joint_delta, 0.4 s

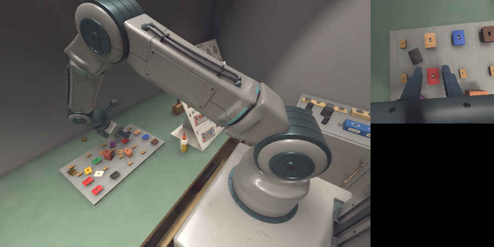R joints -18 58 -7 86 -35 50 -51, 627 20 60, 1 -53 -85, -100 -3 0, 31. Torso joints 586. Base. Camera 82 300 562, 46 -63 -62, -80 -60 1

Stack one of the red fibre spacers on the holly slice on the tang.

R499510499499496490503499
